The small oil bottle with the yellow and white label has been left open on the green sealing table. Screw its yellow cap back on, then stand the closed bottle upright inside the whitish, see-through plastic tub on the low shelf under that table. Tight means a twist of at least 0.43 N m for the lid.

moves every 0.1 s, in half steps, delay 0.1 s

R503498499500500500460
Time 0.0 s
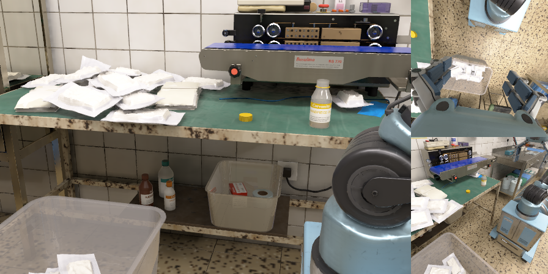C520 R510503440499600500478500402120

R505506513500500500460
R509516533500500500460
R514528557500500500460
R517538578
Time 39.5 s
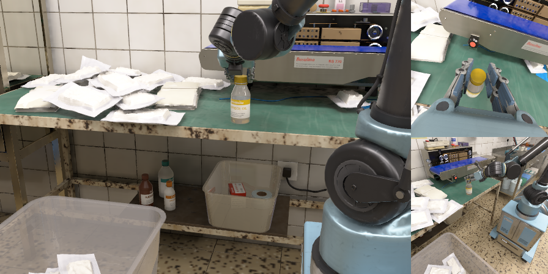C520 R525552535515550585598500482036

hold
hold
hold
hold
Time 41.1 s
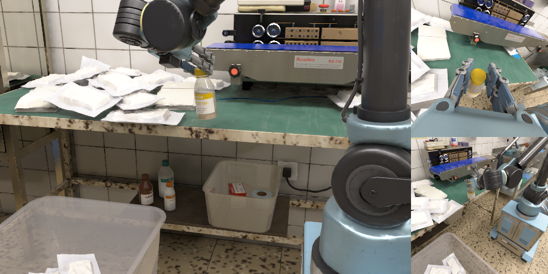C520 R493547513553545572583490445036

R440582468503516503500
R446590478502514505500
R454596485502512505500
R461600493500510504500
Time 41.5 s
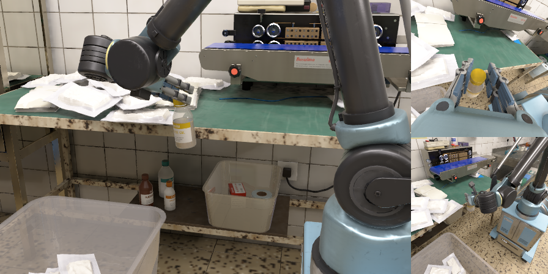C520 R481567508559544568577494437036

R467600500500508504500
R473600505498506504500
R479602512498506504500
R484602521
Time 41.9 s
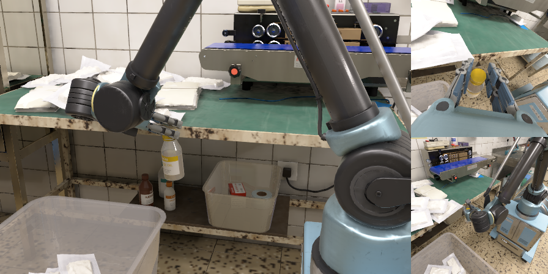C520 R475590509561545565574496433036

R488600525499504502500
R495598531499504502500
R502598534
R507598538
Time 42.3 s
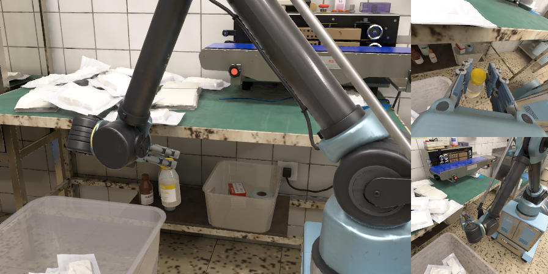C520 R473612516563546563572496431036

R509594542498500499500
R512590550
R514584555501498498500
R517576567503496499500
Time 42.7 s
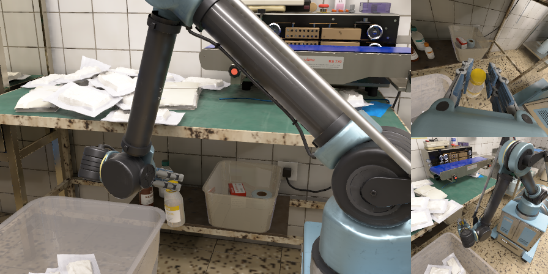C520 R476633527563545564573495431036

R517566578505496498500
R517556587508494497500
R516546591511492496500
R516536589512492497500
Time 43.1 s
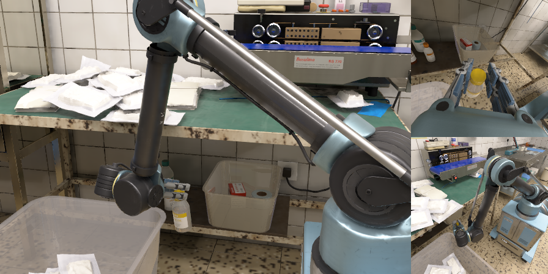C520 R479646545561540568575497434036

R517528583511492496500
R514518566508492497500
R510510544506494496500
R505502522
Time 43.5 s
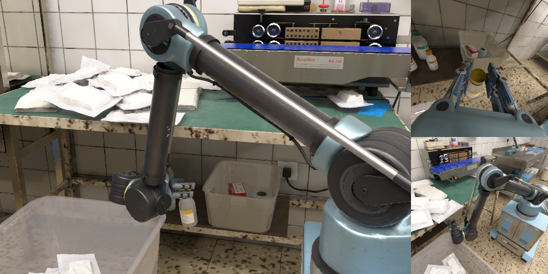C520 R483652560559533574578499438036

hold
R498494499502500501500
hold
hold
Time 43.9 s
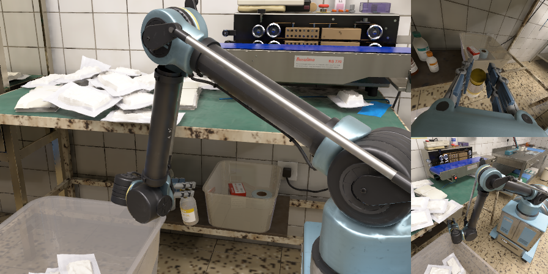C520 R482652561559533574578500438036

hold
hold
hold
hold
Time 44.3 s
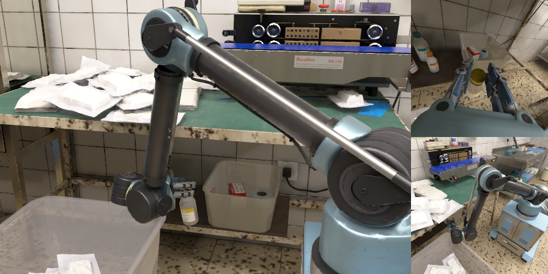C520 R482652561559533574578500438036

hold
R506480507507500494500
R513462515515500487500
R520448523524502482500
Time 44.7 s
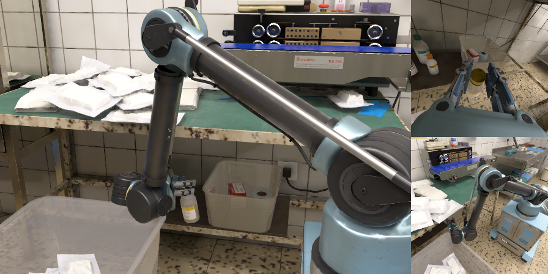C520 R484648562560526576578499438036

R523438531530502478500
R528438539531500475500
R534448546529500476500
R536468552521498483500
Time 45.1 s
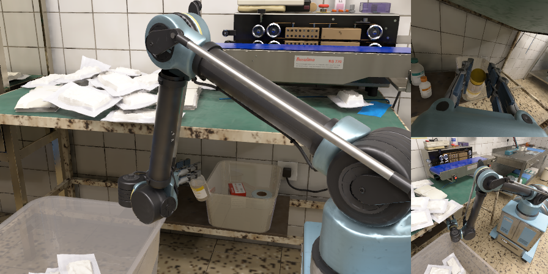C520 R490636570563500578578500437036

R533486553513496491500
R528502548507496494500
R525512542503496497500
R517522525503500499500
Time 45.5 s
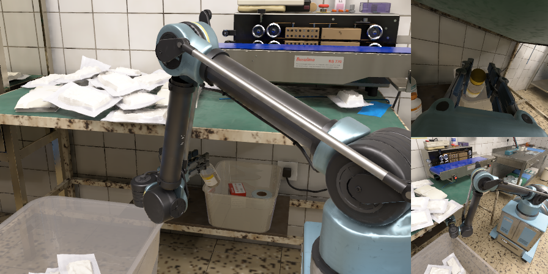C520 R496636581561492579579500439036

R510528511
R503526503500504500500
R502520501
R500510500
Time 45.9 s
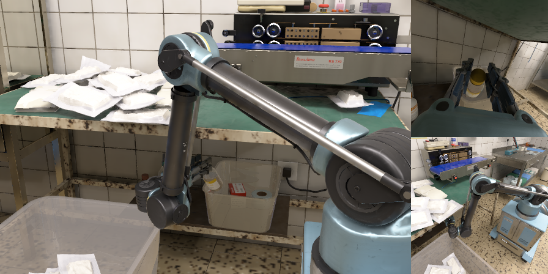C520 R497642582562492578578500438036

hold
R497498497497498503500
R494498493490496507500
R496494494486494511500
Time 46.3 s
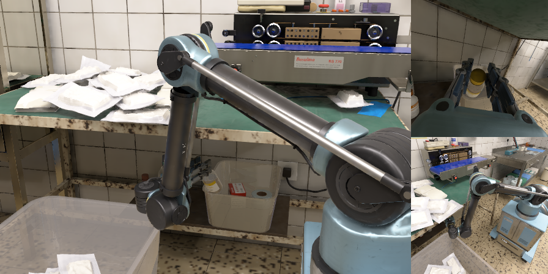C520 R496643582561496579579499439036

R497488497483492512500
R495488496483492514500
R496492494483492512500
R498494495490494507500
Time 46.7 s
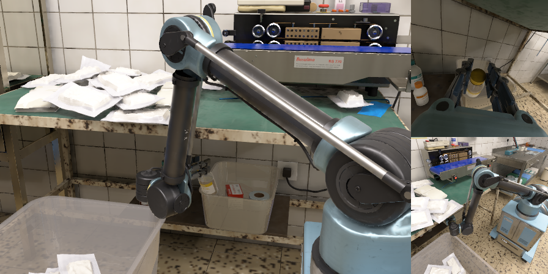C520 R495641581556511582582500443036

hold
R500498500
R500498500499500502500
hold
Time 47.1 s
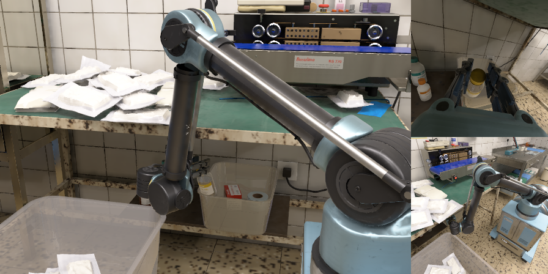C520 R495641581555513582583500444036

hold
R491502491494496504500
R481508485488492508500
R474516479487494509500
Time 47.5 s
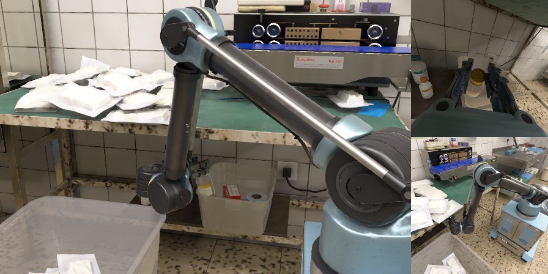C520 R493642579553518583585499447036

R472522479487496509500
R470528480488498508500
R472528480490498507500
R475526482493498506500
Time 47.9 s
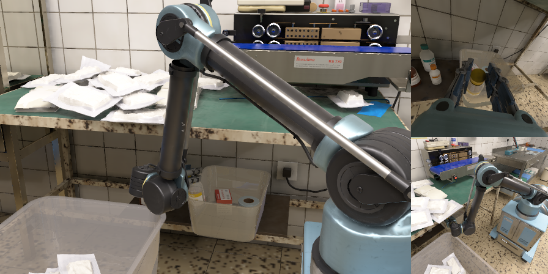C520 R486648575550527582586499448036

R478522481494500504500
R479518484494500504500
R483514485
R491506491
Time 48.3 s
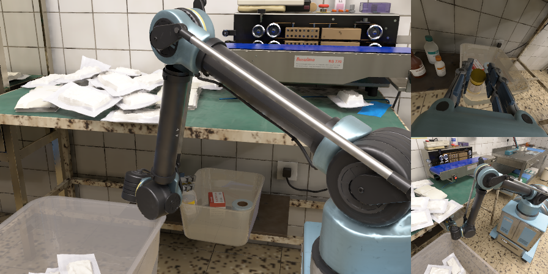C520 R482653571549532581586500449036

R497500497
hold
hold
R510508511497500503500
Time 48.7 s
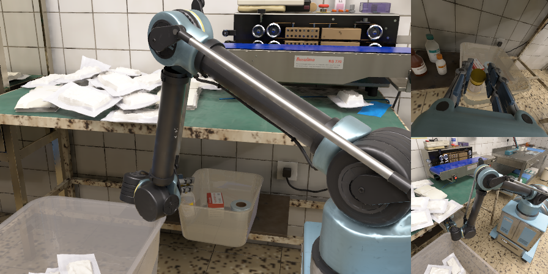C520 R481653571549532581586500449036

R520520524
R525528531494500504500
R526534530494502504500
R523536526493502506500
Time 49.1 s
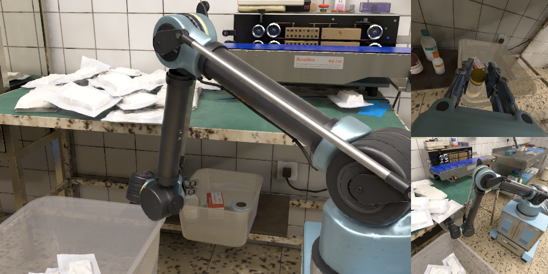C520 R486659577549536580585500448036

R519538522493502506500
R515534516494502504500
R510530511495502502500
R504524506
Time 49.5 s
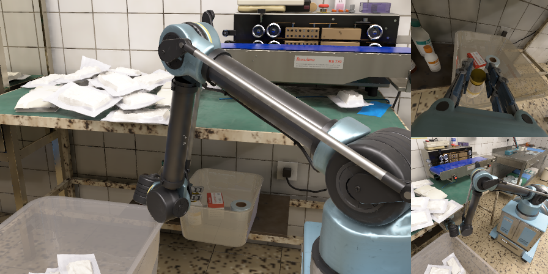C520 R489667580549541577585500447036

R501522503499502502500
R500518500
R501514498500504500500
R501508498
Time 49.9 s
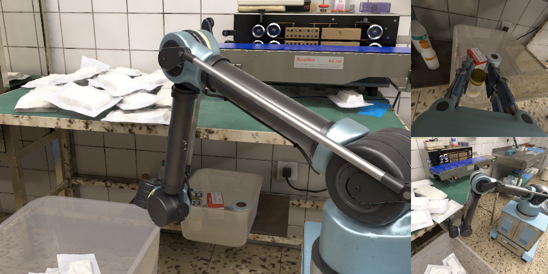C520 R489672581549542576584500445036

hold
hold
hold
R501502503
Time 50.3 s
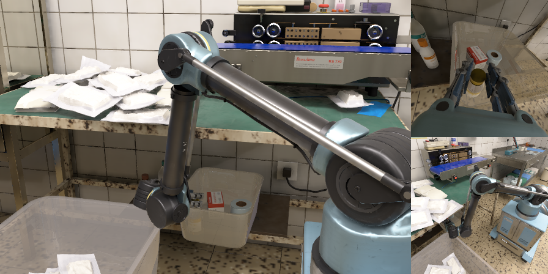C520 R489672581550542576583500445036

R501506503
R502506501
R502506501
hold
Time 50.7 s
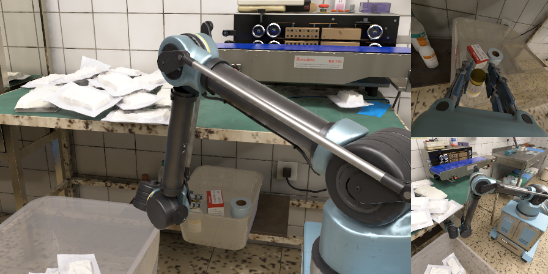C520 R489673580550542576583500445036

R501502503501502498500
hold
hold
hold
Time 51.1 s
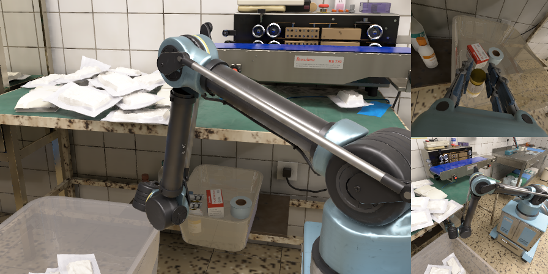C520 R489674581551542575583500444036

R502498501
R502496501
R502494501500498500500
R504494502
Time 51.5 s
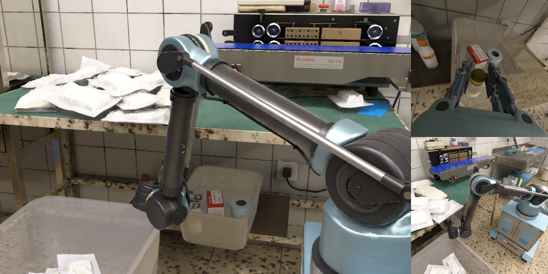C520 R489673581550542576583500445036

hold
hold
hold
R500498500501500498510
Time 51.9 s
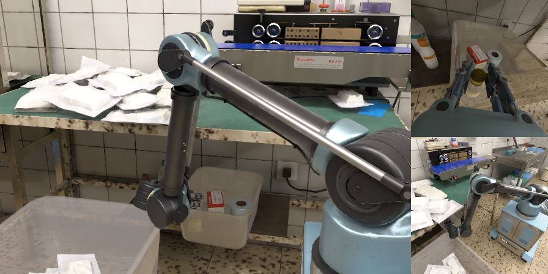C520 R489673581550542576583500445036

hold
hold
hold
R500488500500498500500
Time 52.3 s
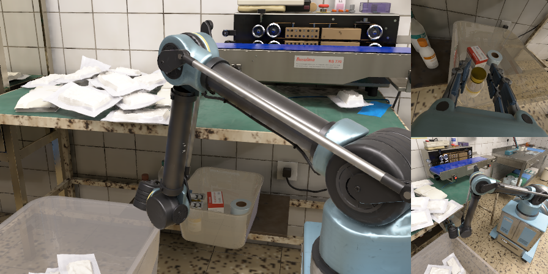C520 R489672581550542576583500445046

R501466498497494501500
R493450492497490501500
R482446483497488501500
R471450478497484503500
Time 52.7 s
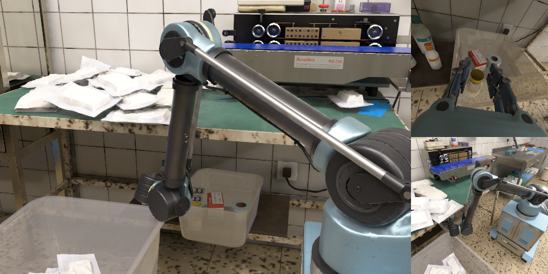C520 R487664579545544578587499450046

R464452473494480504500
R462460472488476503500
R464472473479472503500
R468486474474470504500
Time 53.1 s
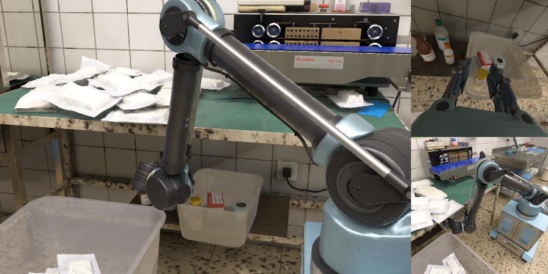C520 R479656573530552580594498466046

R470498475473468505500
R471508478473466505500
R472512479475466506500
R476512485477468507500
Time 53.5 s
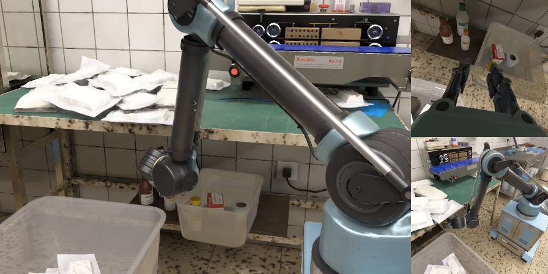C520 R472657568509567573599496490046

R481510489480472506500
R485506493486480507500
R495502497494490504500
R500500500
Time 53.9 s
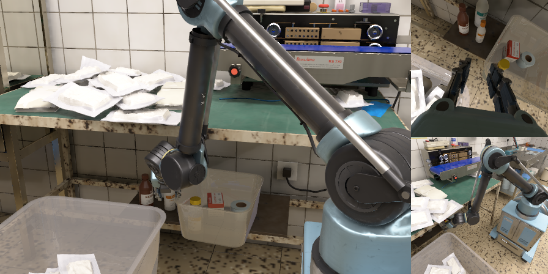C520 R469659566497574567600500505046

hold
hold
hold
R508496493502512501500
R513498486504526500500
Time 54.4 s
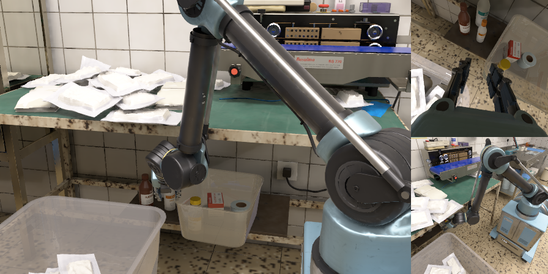C520 R470659565499574567600500502046

R515500483508534497500
R516504485511538496500
R517508488512540497500
R518514490514540498500
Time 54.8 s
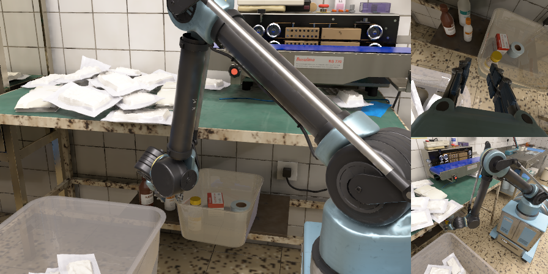C520 R473660562518569570597499476046

R518524490515538496500
R518530495513534495500
R520530505511528494500
R525522513510520493500
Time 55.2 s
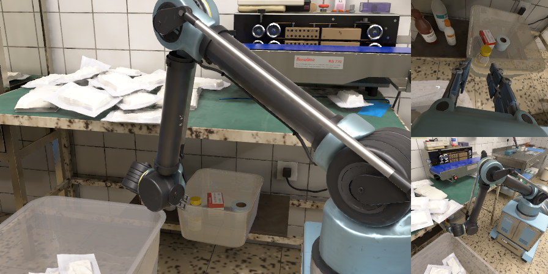C520 R477666561537562569588500453046

R527514519510514493500
R527506519510512493500
R529502522512514492500
R533498524516514490500
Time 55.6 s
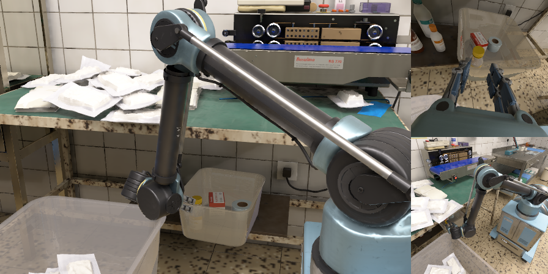C520 R482668566547554569583500444046

R534500527517514488500
R536500527517512486500
R539502529517512486500
R539502529517512486500
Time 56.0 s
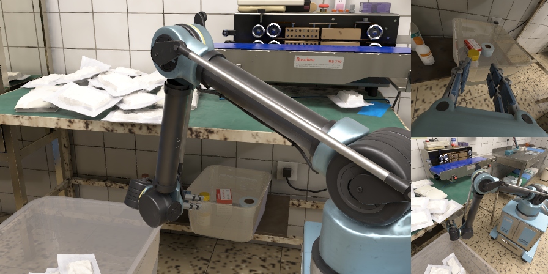C520 R490669572559540570577500436046

R538500528515510487500
R532500526512508488500
R526500521510506492500
R521502516508504493500
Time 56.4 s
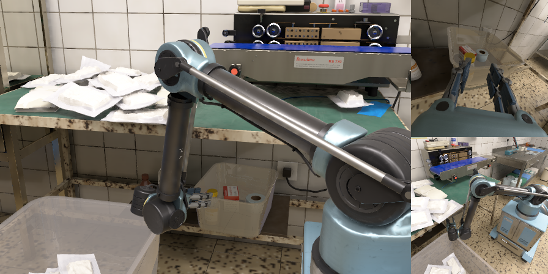C520 R497669577566528570573500431046

R514500508504502495500
hold
hold
R496486485499502502540
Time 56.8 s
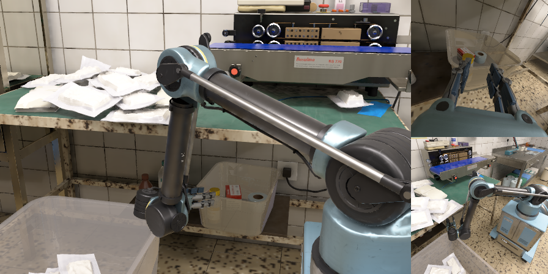C520 R499670578567525570572500431046

R492472470496502505540
R485462456492502507540
R477458450491500509540
R462456443492496507534
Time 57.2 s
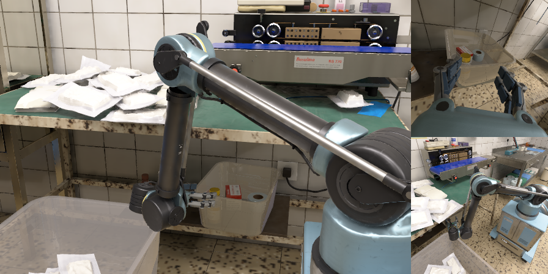C520 R495663570566532568572500430100

R452454443492492507500
R444458444493488506500
R442462445493486506500
R442468449496484505500
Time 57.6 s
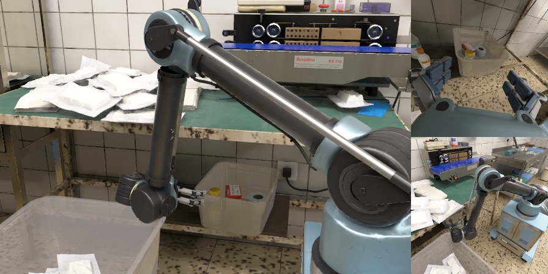C520 R483654557559538571577499436120

R448472456497484503500
R458482467497486503500
R471488478499490502500
R485492489
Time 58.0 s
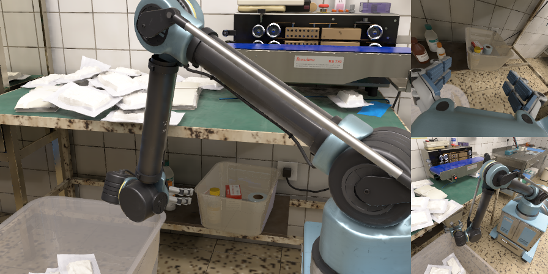C520 R474650549551541576583500444120

hold
hold
R500498500
R500498500
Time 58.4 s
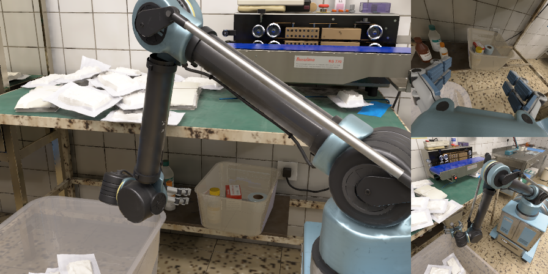C520 R473650549551540576583500445120

hold
hold
hold
hold
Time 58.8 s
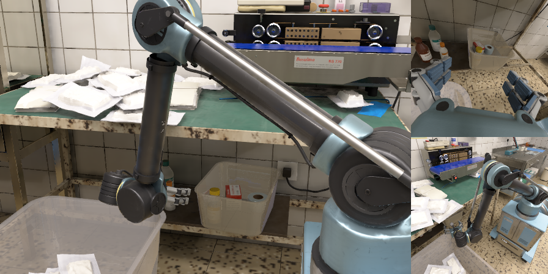C520 R473650549551540576583500445120

hold
hold
hold
hold
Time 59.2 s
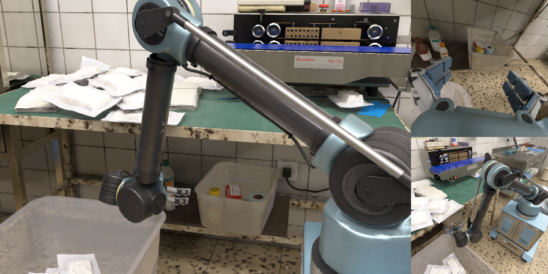C520 R473650549551540576583500445120

done
